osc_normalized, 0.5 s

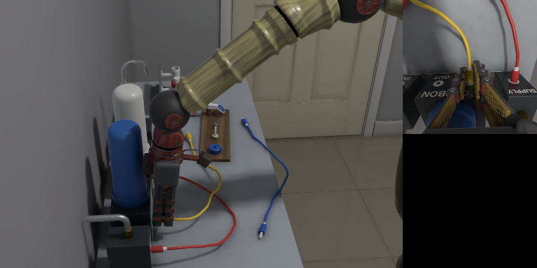R 818 -190 911, 9 -4 -100, 39 92 -1, 13. Camera 1125 622 1717, -37 -74 -56, -89 45 -1

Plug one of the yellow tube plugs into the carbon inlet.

[0.006, 0.000, -0.007, 0.000, 0.000, 0.000, 0.57]
